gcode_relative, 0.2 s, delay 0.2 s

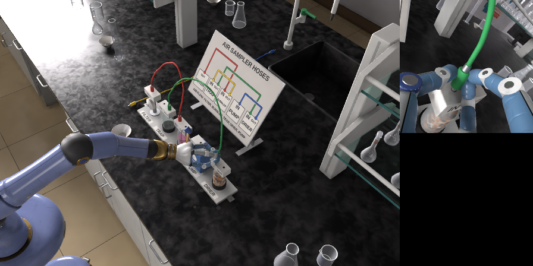R 802 166 995, 97 -22 -13, -21 -97 7, 11, tips 0 -20 147, 8 6 147, -6 7 147. Base. Camera 587 -695 2152, 12 64 -76, 98 -18 0

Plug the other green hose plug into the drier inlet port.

G91 G1 X0.0 Y0.0 Z0.0 A0.0 B0.0 C0.0 S20.1
M100 (thumb) 0.0 -0.6 2.5
M100 (index) -0.8 -1.9 -0.7
M100 (middle) 1.5 -5.1 0.0
